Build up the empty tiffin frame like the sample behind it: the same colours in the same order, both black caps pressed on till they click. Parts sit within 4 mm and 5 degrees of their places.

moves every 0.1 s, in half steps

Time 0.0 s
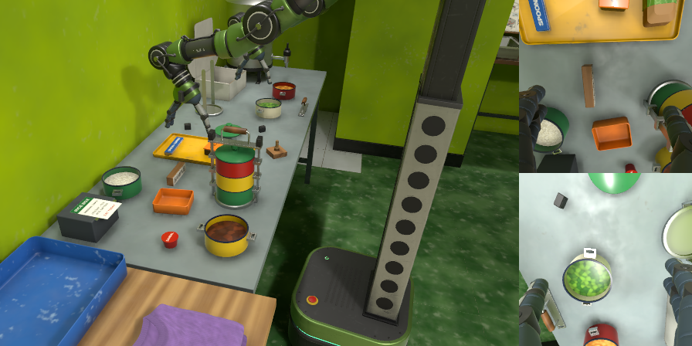C531 R502648686500600500406500535126t500425646i512574647m488574647e557562652 L451648559500600500594500465126t500575645i512426647m488426647e511559538

R504496497 L505496498
R498496508504488506500 L498504508505506513500
R491492524508472515500 L486514525510516531500
R496484538512450517500 L507518536514530542500
R508474544513434515500 L549512541511542538500
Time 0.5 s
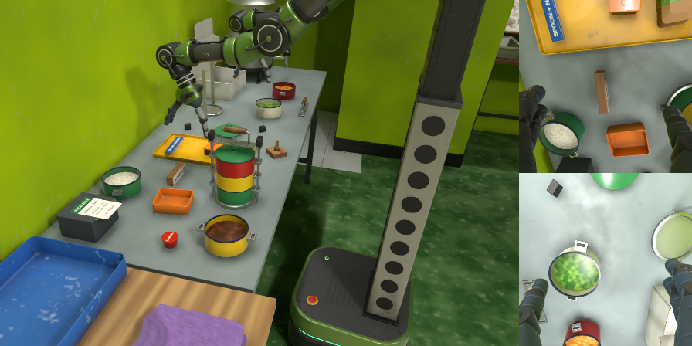C531 R500647690493600503402492519126t500425646i512574647m488574647e560565651 L450650563486599506589516456126t500575645i512426647m488426647e518567538

R528464540511422505500 L594508540506552529500
R544458534508420497500 L622502537503558526500
R558454527504422491500 L636502530499562522500
R568452521502426486500 L646500522497564516500
R573452514499428484500 L654500506494566513500
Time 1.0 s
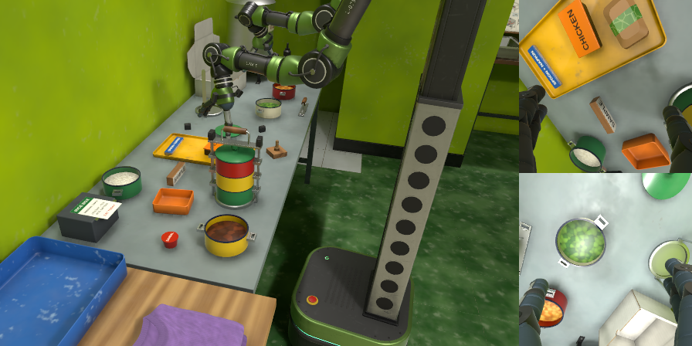C531 R510638697493600503406495465126t500425646i512574647m488574647e571575646 L474651570475595516560528425126t500575645i512426647m488426647e550586531

R573454510497430483500 L663500488490568507500
R568456514497430488500 L670500462488568503500
R560458519499428493500 L675500438483566499500
R553458525500426496500 L673500413480562495500
R549458527501424498500 L669500394479560492500
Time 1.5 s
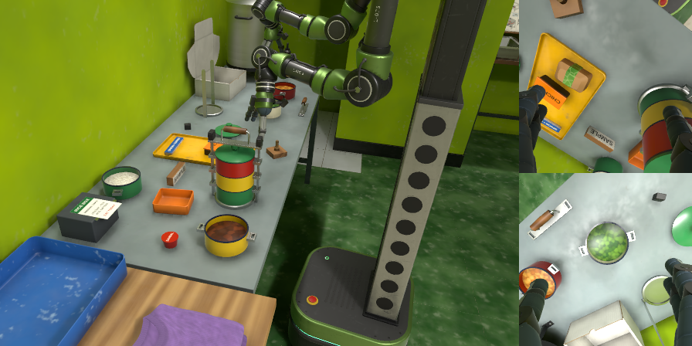C531 R522630700499600500435499424126t500425646i512574647m488574647e582582641 L509651560481597516519520404126t500575645i512426647m488426647e579592514

R547458531501422498500 L660500374478556490500
R547460531501422498500 L651498361479554488500
R546460530503422499500 L638498351481550489500
R546460530502424501500 L628498344481548489500
R540462528502432501500 L619498339483544490500
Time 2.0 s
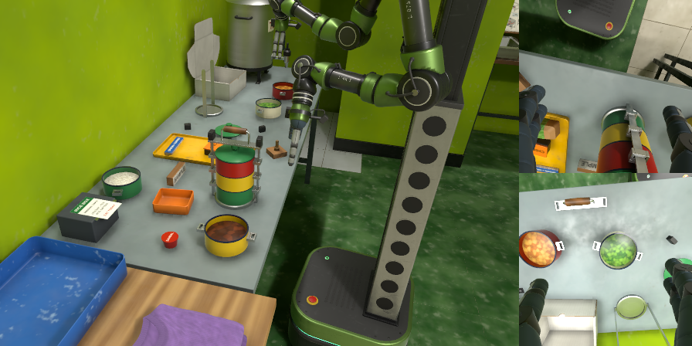C531 R531622707500600500483499401126t500425646i512574647m488574647e593587637 L537651531493599508484507402126t500575645i512426647m488426647e607584490

R536468523502442501500 L613496343483540490500
R525478516503460499500 L601496364486532491500
L581498392489524490500
R506496505500490500500 L556498427492516494500
hold
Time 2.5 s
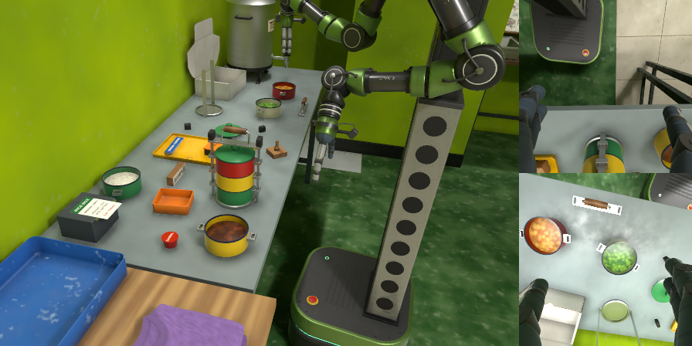C531 R535618709500600500505500400126t500425646i512574647m488574647e597588636 L554651508500600501466501406126t500575645i512426647m488426647e634569488

R500500500 L514500484
hold
hold
L502500496
hold
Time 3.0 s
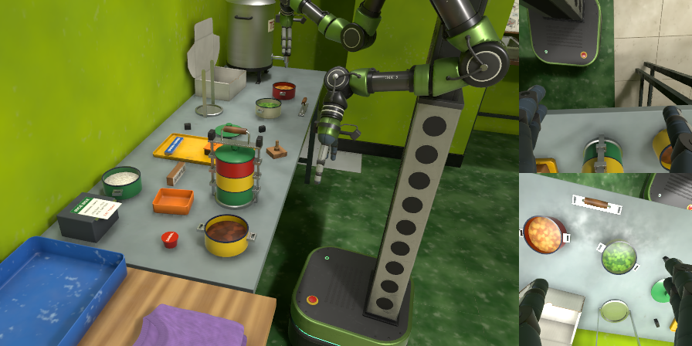C531 R535618709500600500506500400126t500425646i512574647m488574647e597588637 L555651506500600500464500407126t500575645i512426647m488426647e636567489

hold
hold
hold
hold
R502498496
hold
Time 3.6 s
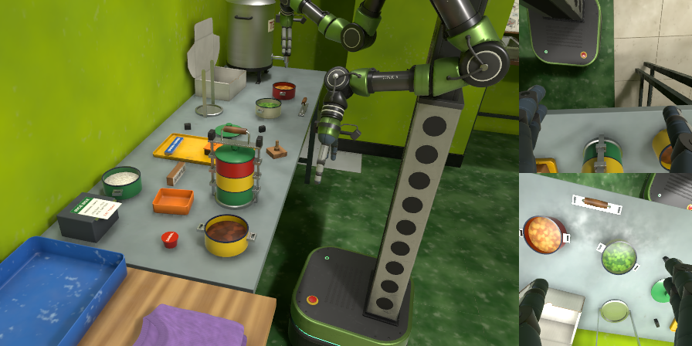C531 R535618709500600500506500400126t500425646i512574647m488574647e597588636 L555651506500600500464500407126t500575645i512426647m488426647e636567489

hold
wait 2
R503504499 L501506498
R503518499e500518500 L501520498e501518503
R503538499e500536500 L501538498e501536503
R501554498e500550500 L503556499e499552502
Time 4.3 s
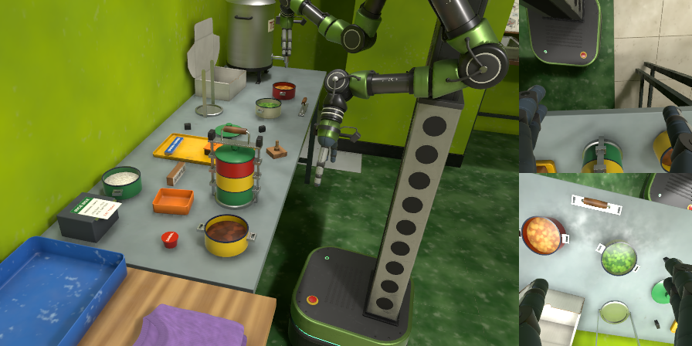C531 R535621709500600500506500400126t500425646i512574647m488574647e597590636 L555653506500600500464500407126t500575645i512426647m488426647e636569490

R500562500e500556500 L500562500e497558501
R500562500e500556500 L500562500e497558501
R500556500e500556500 L500556500e499556502
R501542498e496554503 L501544498e503552499
R501524498e496538503 Le504536500
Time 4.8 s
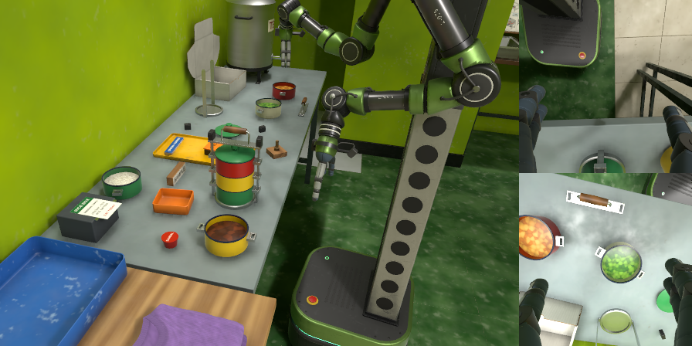C531 R535633709500600500506500400126t500425646i512574647m488574647e597601636 L555665506500600500464500407126t500575645i512426647m488426647e636581490

hold
L503502499
hold
hold
hold
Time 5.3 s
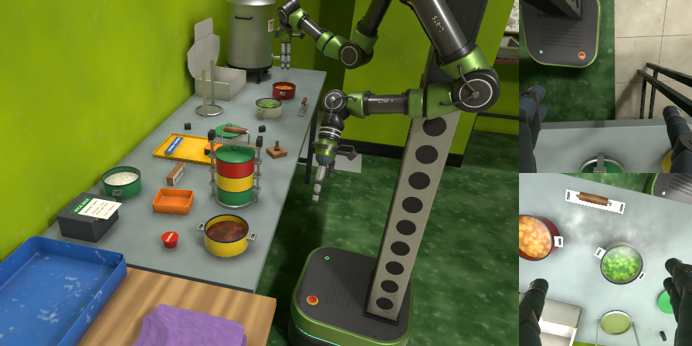C531 R535634709500600500506500400126t500425646i512574647m488574647e597604636 L555666506500600500464500407126t500575645i512426647m488426647e636583489

R503500499 B500501501
B502504506
B505510516
B509517528
B512524539
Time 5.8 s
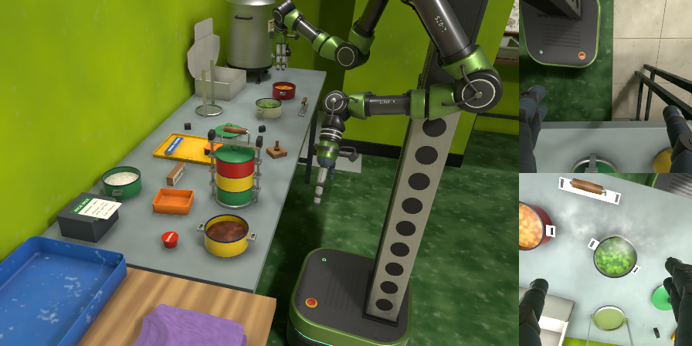C531 R526634703499600500510500401126t500425646i512574647m488574647e591604632 L555666501499600499469499405126t500575645i512426647m488426647e636583488

B515530549
B517536558
B519540565
B520544571
B521547575
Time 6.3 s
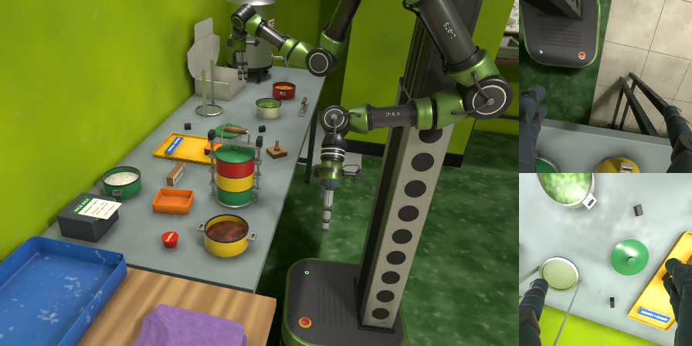C531 R486634669500600500529500404126t500425646i512574647m488574647e561604609 L554667476500600500487500401126t500575645i512426647m488426647e637583478

B521549578
B521550580
B521549580
B521548577
B521545573
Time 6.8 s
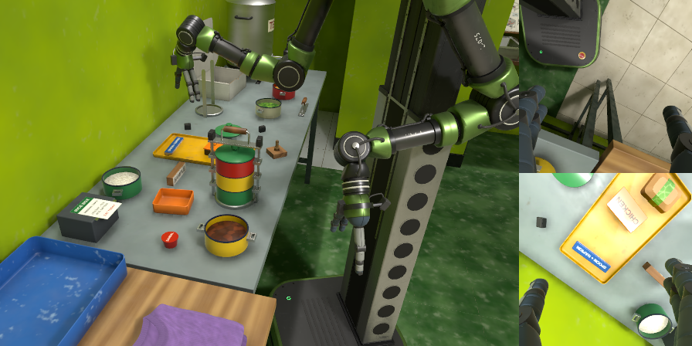C531 R439634598500600500558500418126t500425646i512574647m488574647e530604569 L564667436500600500520500402126t500575645i512426647m488426647e642583466

B519542568
B517537561
B515532553
B513526543
B510520533
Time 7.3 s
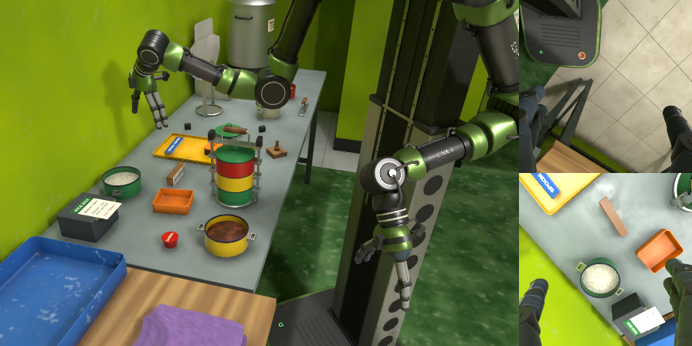C531 R421634543500600500574500433126t500425646i512574647m488574647e516604535 L578667412500600500540500408126t500575645i512426647m488426647e647583458

B507513522
B503507511
hold
hold
hold
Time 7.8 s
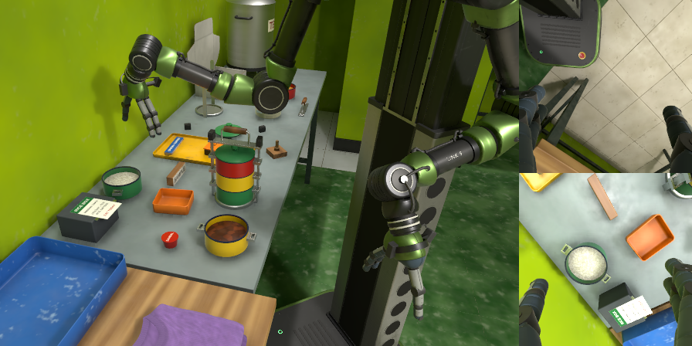C531 R419634533500600500577500436126t500425646i512574647m488574647e514604528 L581667408500600500544500410126t500575645i512426647m488426647e648583456

hold
hold
hold
hold
hold
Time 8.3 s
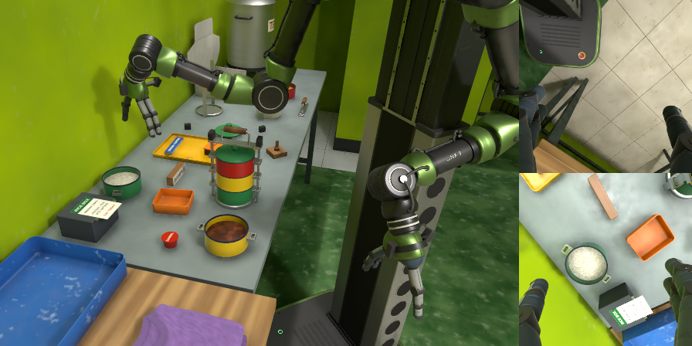C531 R419634533500600500577500436126t500425646i512574647m488574647e514604528 L581667408500600500544500410126t500575645i512426647m488426647e648583456

hold
R488526501
R474554499
R457586498
R446608497
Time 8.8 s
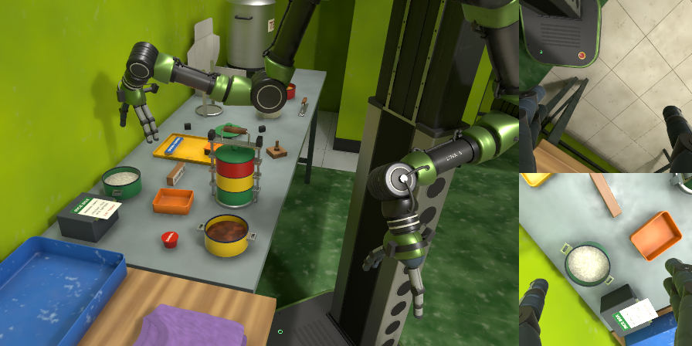C531 R415641533500600500577500436126t500425646i512574647m488574647e513604528 L581667408500600500544500410126t500575645i512426647m488426647e648583456

R439620498
R441624499
R443616500
R450608499499498502500
R459596498
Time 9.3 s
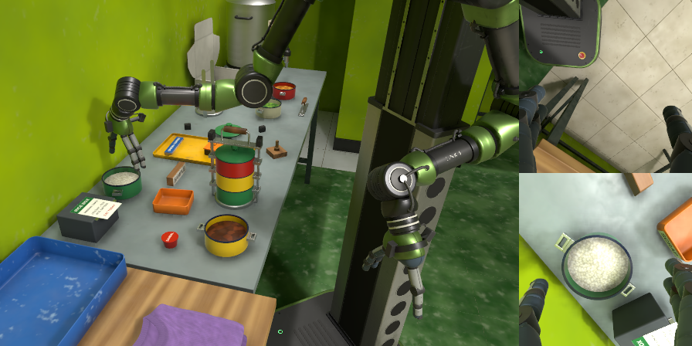C531 R403665532501600500577499436126t500425646i512574647m488574647e502599527 L581667408500600500544500410126t500575645i512426647m488426647e648583456

R468586498
R480574500
R491560500
R498538499
hold
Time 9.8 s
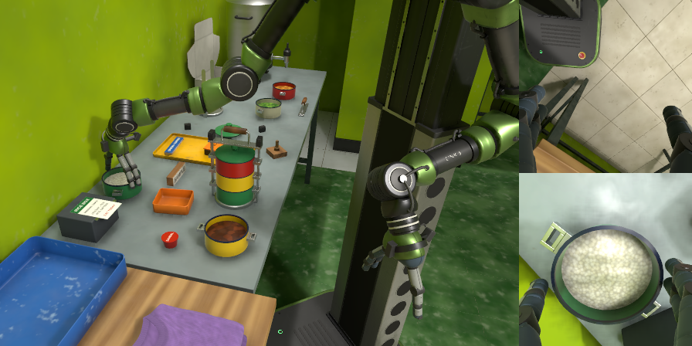C531 R399679532500600500577499437126t500425646i512574647m488574647e493595527 L581667408500600500544500410126t500575645i512426647m488426647e648583456

hold
hold
hold
Rt500504500i500496500m500496500
Rt500512500i500488500m500488500
Rt500507503i500495502m500495502
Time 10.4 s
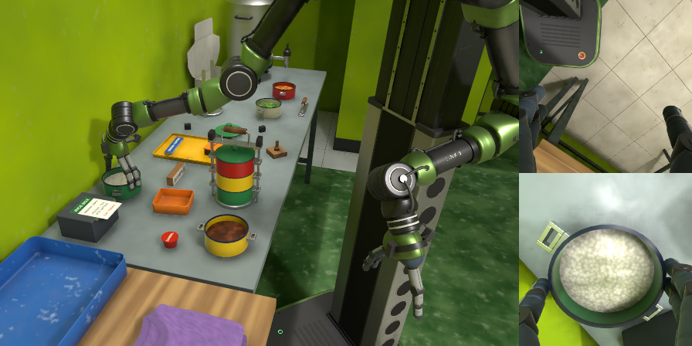C531 R398681532500600500577500437121t500430646i512568647m488568647e493595527 L581667408500600500544500410126t500575645i512426647m488426647e648583456

Rt500501499i500500499m500500499
Rt500507501i500494501m500494501
Rt500521502i500484502m500484502
Rt500533502i500475503m500475503
Rt500532502i500475503m500475503
R502494501t500532501i500473502m500473502
R502470501t500531502
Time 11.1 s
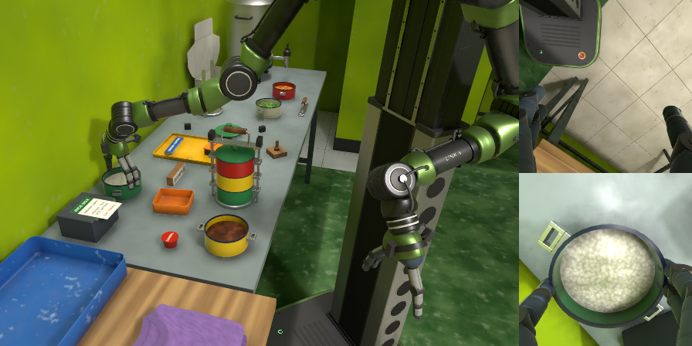C531 R398681532500600499577500437112t500437646i512566647m488566647e493595527 L581667408500600500544500410126t500575645i512426647m488426647e648583456

R502442501t500529502
R502404505500498500500t500527502i500474503m500474503
R507378510500496500500t500526502i500475503m500475503
R509362513500494500500t500525502i500476503m500476503
R510356516500492500500t500524503i500477503m500477503
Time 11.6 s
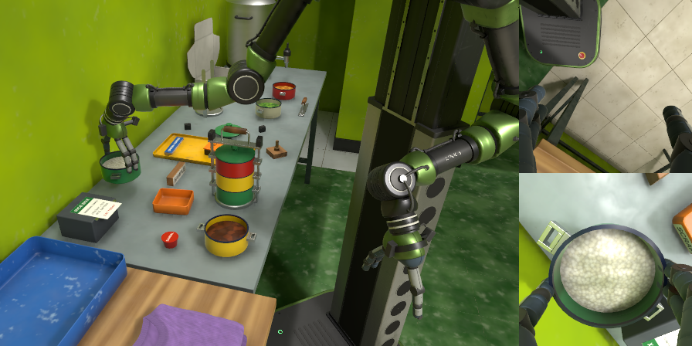C531 R399664533500600500578500438112t500437646i512566647m488566647e498598528 L581667408500600500544500410126t500575645i512426647m488426647e648583456

R509356518500492500500i500478503m500478503
R509356518500490500500t500523503
R509358518500490500500
R511358518500490500500
R510360520500492500500
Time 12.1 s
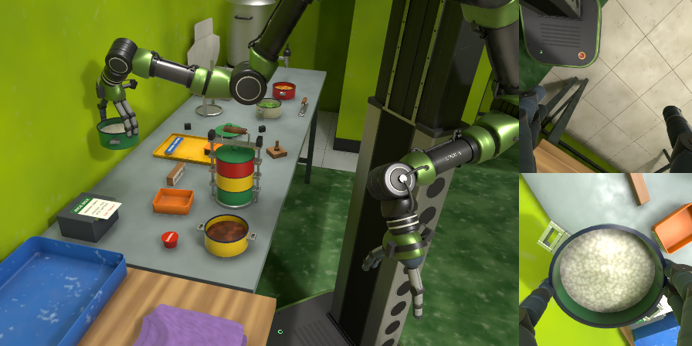C531 R400636537500600500582500443112t500436646i512566647m488566647e499598529 L581667408500600500544500410126t500575645i512426647m488426647e648583456

R511364518501492498500
R508384515501494498500
R507408512501494498500
R506442507500496500500
R505468504
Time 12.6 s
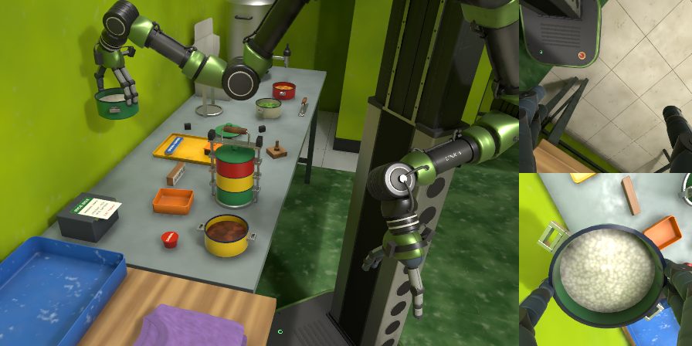C531 R402614540500600500585500447112t500436646i512566647m488566647e494596530 L581667408500600500544500410126t500575645i512426647m488426647e648583456

hold
hold
hold
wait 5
B499498499
B496492496
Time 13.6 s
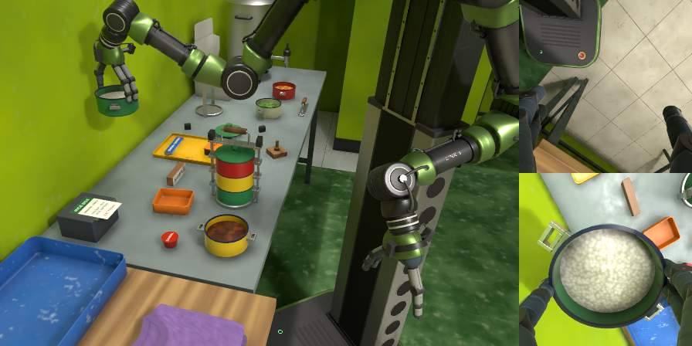C531 R402613541500600500585500447112t500436646i512566647m488566647e494595531 L581667408500600500544500410126t500575645i512426647m488426647e648583456

B492483491
R504496506 B487474486
B482466481
B478459477
B475453474
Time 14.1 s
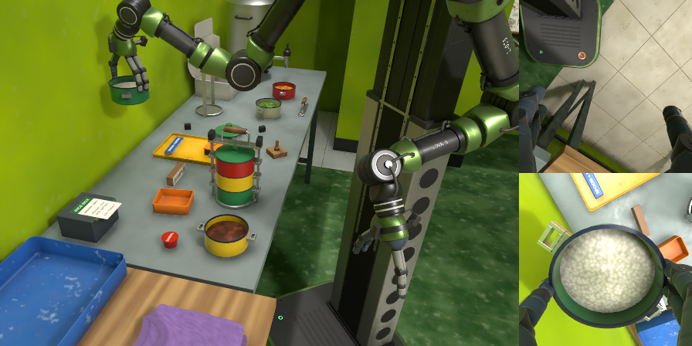C531 R405613562500600500582500443112t500436646i512566647m488566647e497596553 L577667422500600500539500408126t500575645i512426647m488426647e647583469

B472448471
B469444469
R503496499 B468441467
B467439466
B467439465
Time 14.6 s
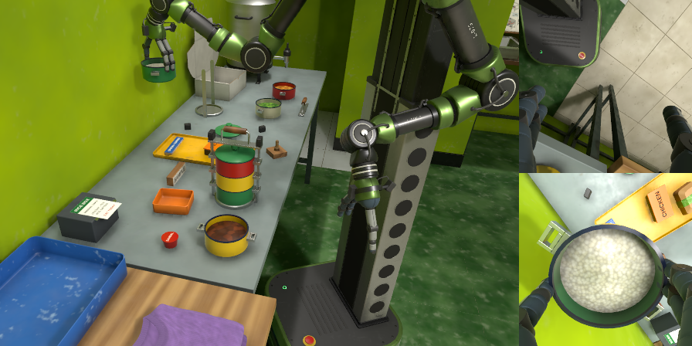C531 R418613622500600500574500433112t500436646i512566647m488566647e508596596 L572667461500600500528500404126t500575645i512426647m488426647e647583496

B467440466
B468442468
B470445470
B473450472
B476456475
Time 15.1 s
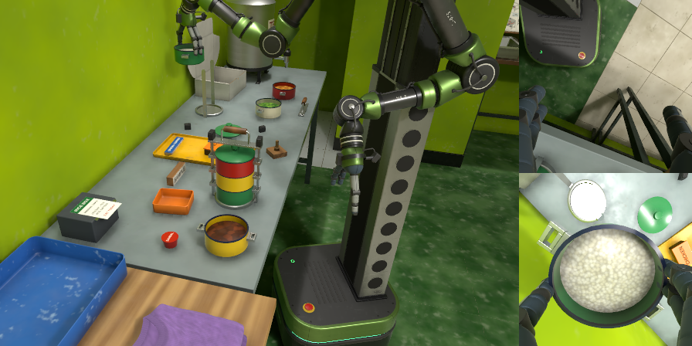C531 R438613675500600499566500425112t500436646i512566647m488566647e523596639 L571666497500600499516499401126t500575645i512426647m488426647e649583524

B480462479
B484469483
B489478487
B493487492
hold
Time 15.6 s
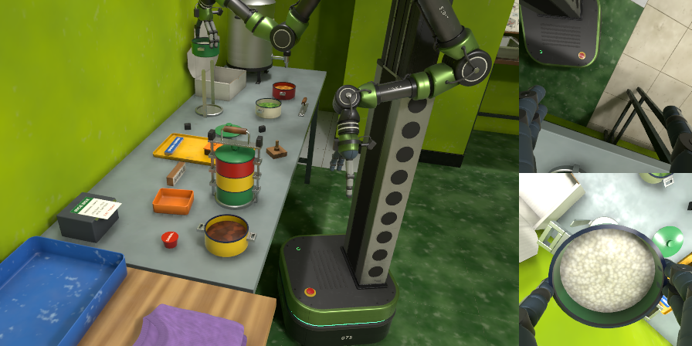C531 R449613701500600499561500421112t500436646i512566647m488566647e533596659 L572666515500600499510499401126t500575645i512426647m488426647e652583537

hold
hold
hold
hold
hold
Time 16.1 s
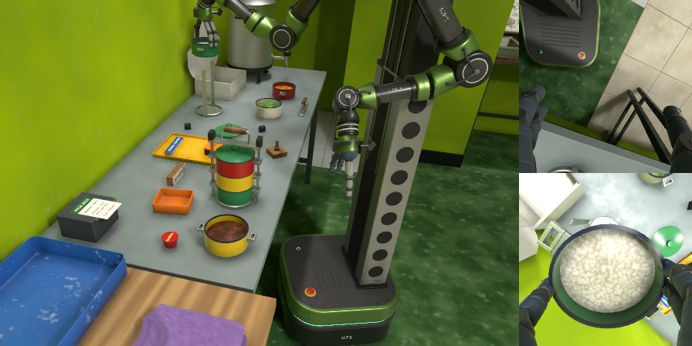C531 R449613699500600500561500421112t500436646i512566647m488566647e532595659 L572667514500600500510500401126t500575645i512426647m488426647e652583536

hold
hold
hold
R502498496
R506520501
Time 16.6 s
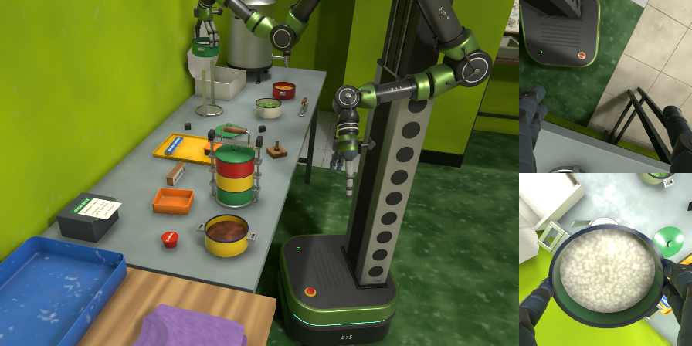C531 R449613700500600500561500421112t500436646i512566647m488566647e533595659 L572667514500600500510500401126t500575645i512426647m488426647e652583536

R510546507
R513568510500502500500
R511578510
R508576506
R505570503
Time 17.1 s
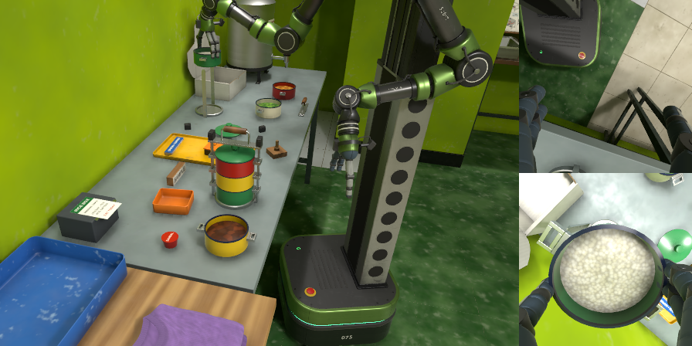C531 R451626702500600500561500421112t500436646i512566647m488566647e537598658 L572667515500600500510500401126t500575645i512426647m488426647e652583536

R503546499499500502500
R503522499
hold
hold
hold
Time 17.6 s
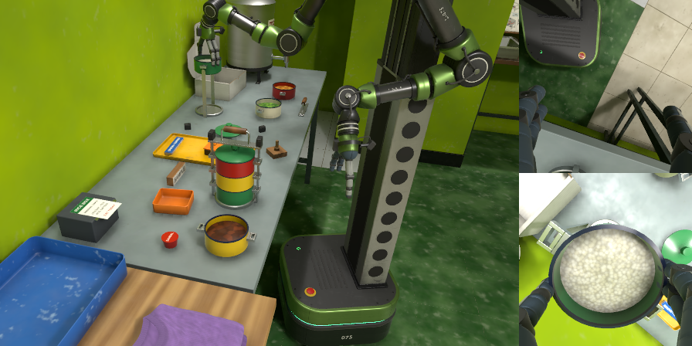C531 R451633702500600499561500421112t500436646i512566647m488566647e539599657 L572667514500600500510500401126t500575645i512426647m488426647e652583536

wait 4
R503494499
hold
hold
R504500500
R504506502
R504516502
R502524501
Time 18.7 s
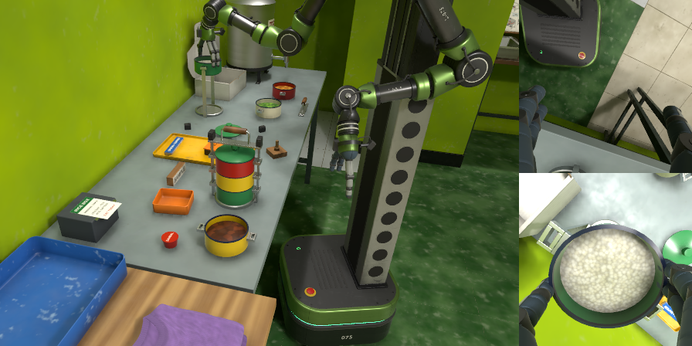C531 R451634702500600499561500421112t500436646i512566647m488566647e539599657 L572667514500600500510500401126t500575645i512426647m488426647e652583536

R503540499
R503558499
R503582499500500500500
R503602499
R504618497
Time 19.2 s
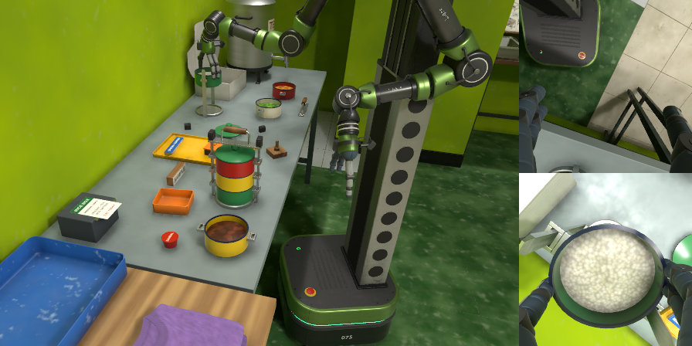C531 R450650702500600499561499421112t500436646i512566647m488566647e541600657 L572667514500600500510500401126t500575645i512426647m488426647e652583536

R504624497
R505622498
R504616497
R503594499
R503572499
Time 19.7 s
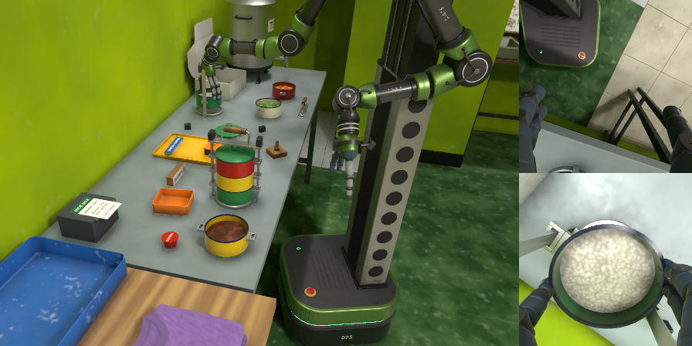C531 R451674702500600499561499421112t500436646i512566647m488566647e540599657 L572667514500600500510500401126t500575645i512426647m488426647e652583536

R503548499
R503532499
hold
R503506499
R503498499
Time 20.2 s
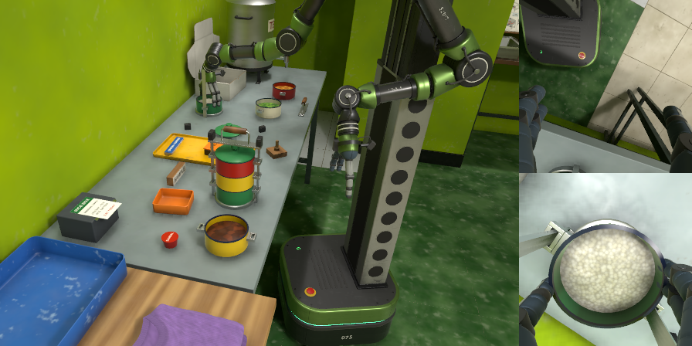C531 R451680702500600499561499420112t500436646i512566647m488566647e538599658 L572667514500600500510500401126t500575645i512426647m488426647e652583536

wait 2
R503498499t500512502i500489502m500489502
Rt500501500i500500501m500500501
Rt500499500i500502500m500502500
Rt500498500i500502500m500502500
Rt500497500i500503500m500503500
Rt500494501i500505500m500506500
Rt500492500
Ri500503500
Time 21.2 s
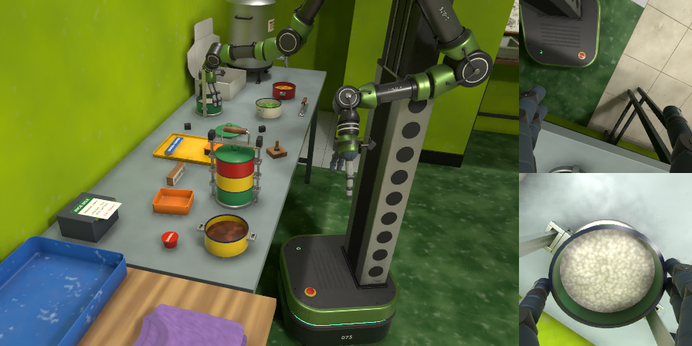C531 R451680702500600499561499421126t500428646i512573647m488574647e538599658 L572667514500600500510500401126t500575645i512426647m488426647e652583536

Ri500501500
hold
R503482499 L491498496500496500500
R503452499 L469494486500490500500
R502412501 L440488472500482500500
R503378499 L411484458500474500500
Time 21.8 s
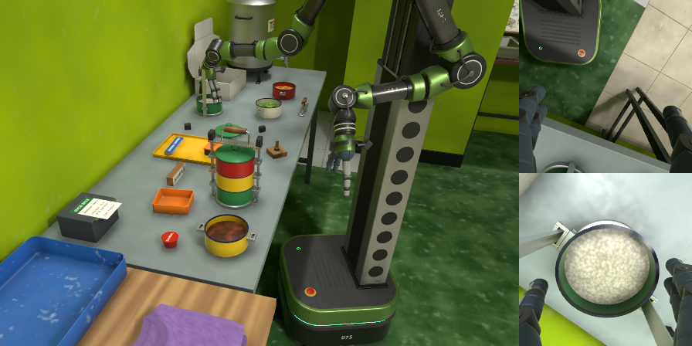C531 R451674702500600499561500421126t500425646i512574647m488574647e540599657 L568666513500600500515500401126t500575645i512426647m488426647e648586540

R500354500 L389480448500466500500
R501342498 L377478442500462500500
R502338496 L370478439500462500500
R504336495 L369480436500464500500
R527362480499504497500 L368484434500466500500
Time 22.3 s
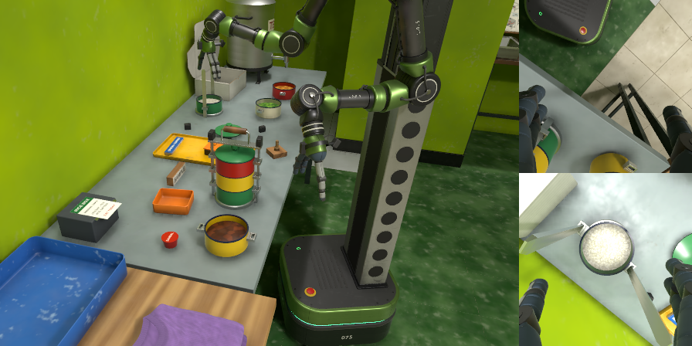C531 R451643702499600499561500421126t500425646i512574647m488574647e541600657 L543662502500600500538500408126t500575645i512426647m488426647e620602542

R563412450499510497500 L368488432500468500500
R598466422499516497500 L371494431500472500500
R618508407500520500500 L373500427499476502500
R626530405500520500500 L375506424499482502500
R629542404500520500500 L378514421499486502500
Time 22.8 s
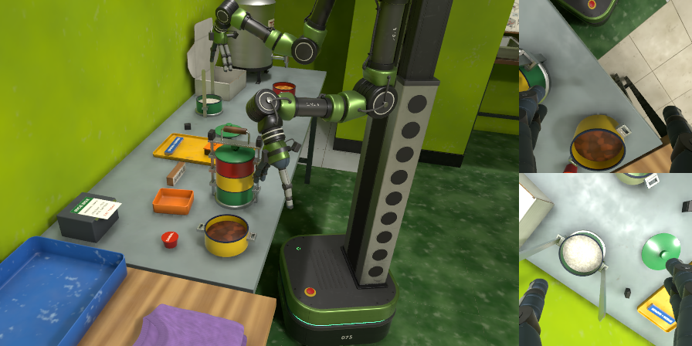C531 R468635689499600499553500415126t500425646i512574647m488574647e556605649 L517662488500600500555500417126t500575645i512426647m488426647e588608533

R631548409499520497500 L381522420
R634550417499522497500 L385530420500498500500
R638552427499522497500 L398532426500502500500
R642552436500522500500 L418530435499506502500
R645552444500520500500 L444524454499506502500
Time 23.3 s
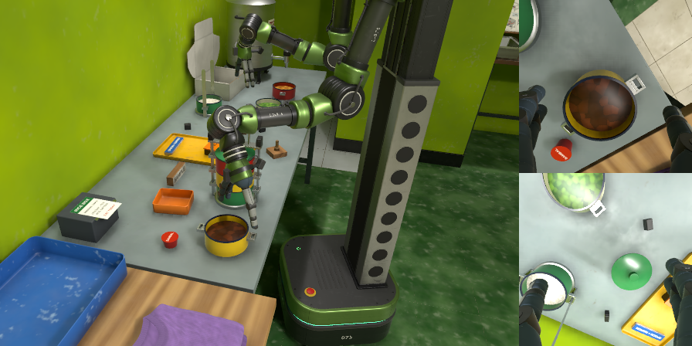C531 R494645672500600500539500408126t500425646i512574647m488574647e584608641 L494668473501600500557500418126t500575645i512426647m488426647e563604522

R650552453500520500500 L472514474
R651550460500520500500
R652550467500520500500
R654550473498520499500
R654552477499520497500
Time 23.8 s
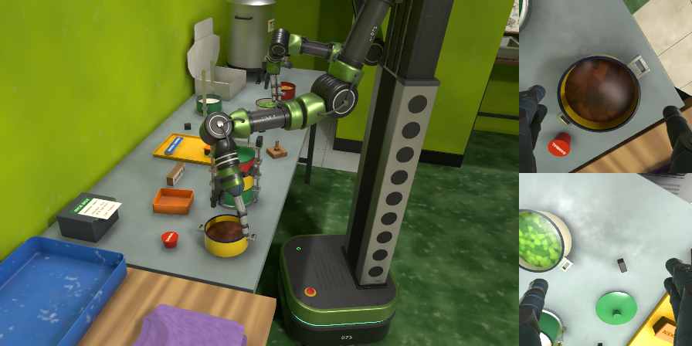C531 R524655663499600500526500403126t500425646i512574647m488574647e615600640 L490669470500600500556500417126t500575645i512426647m488426647e558602520

R652550481499522497500
R651550484501520498500
R638544489500518500500
R613536493500514500500
R580524495500510500500
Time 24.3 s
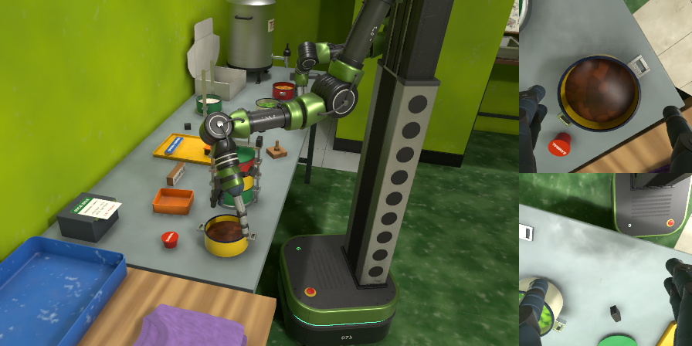C531 R550664659500600500514500401126t500425646i512574647m488574647e638585645 L490670470500600500555500417126t500575645i512426647m488426647e558602519

R543512498
hold
hold
hold
R502500501
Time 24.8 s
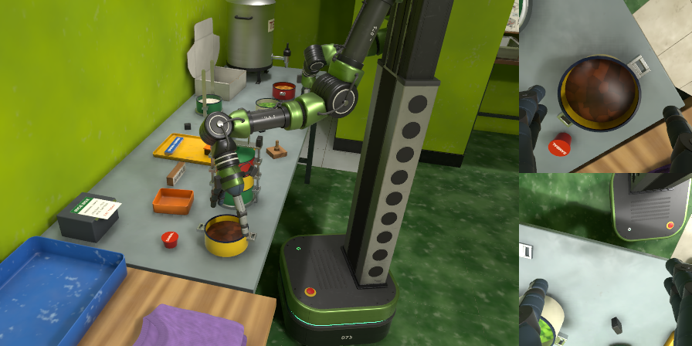C531 R558666659500600500510500401126t500425646i512574647m488574647e641582648 L490670470500600500555500417126t500575645i512426647m488426647e558602520

hold
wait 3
L502498501
hold
hold
L492522503500504500500
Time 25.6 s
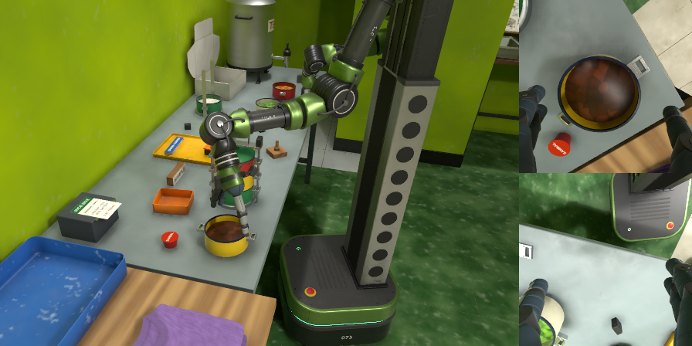C531 R558667659500600500510500401126t500425646i512574647m488574647e641582648 L490670470500600500555500417126t500575645i512426647m488426647e558602520

L485546504500508500500
L485562504500508500500
L490560502
L497540501
L502522501
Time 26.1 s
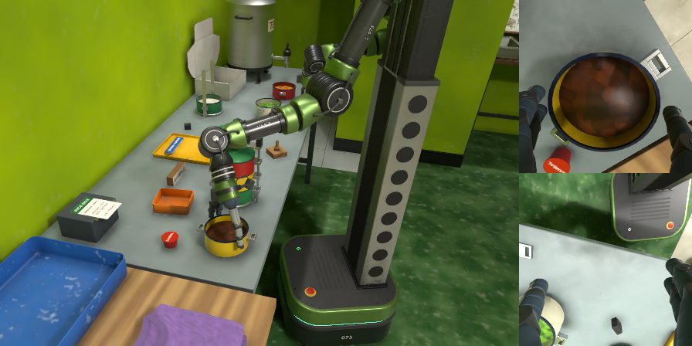C531 R558667659500600500510500401126t500425646i512574647m488574647e641582648 L488680470500600500552500415126t500575645i512426647m488426647e555601518

L502506501
hold
hold
Lt500496500i500504500m500504500
Lt500488500i500512500m500512500
Lt500493503i500505502m500505502
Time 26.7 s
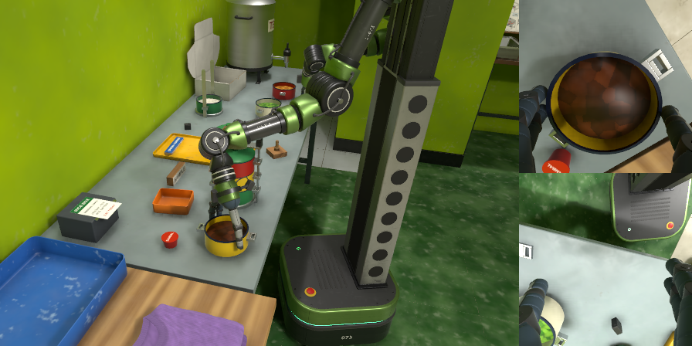C531 R558667659500600500510500401126t500425646i512574647m488574647e641582648 L488680470500600500552500415122t500570646i512431647m488431647e555601518

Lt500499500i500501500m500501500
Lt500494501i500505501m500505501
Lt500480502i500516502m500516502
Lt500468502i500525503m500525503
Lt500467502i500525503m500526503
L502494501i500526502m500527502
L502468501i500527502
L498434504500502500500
